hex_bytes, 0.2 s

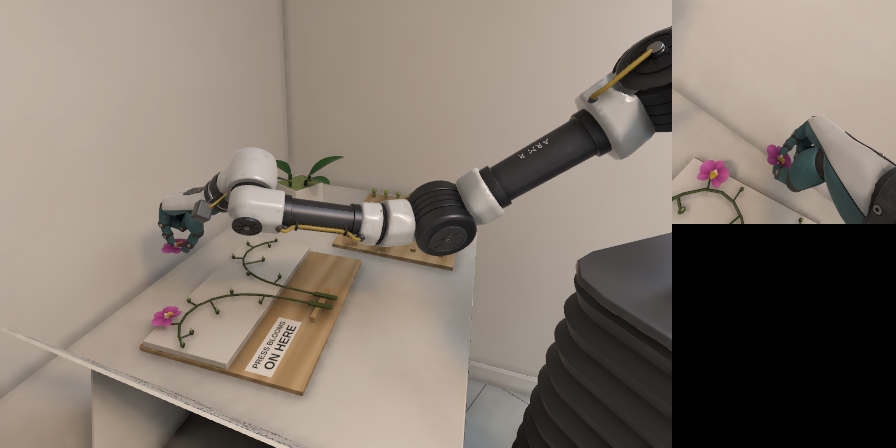R -286 361 607, -30 94 13, -90 -33 28, 6, tips 15 33 124, 15 63 125, 6 44 68, -10 41 61, -22 40 55. Base. Camera 1333, 1 46 89, 100 -2 0

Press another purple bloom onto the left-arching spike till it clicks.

80A7B28CD800800800FFF800800800800800800800800800800800800800800800800800800
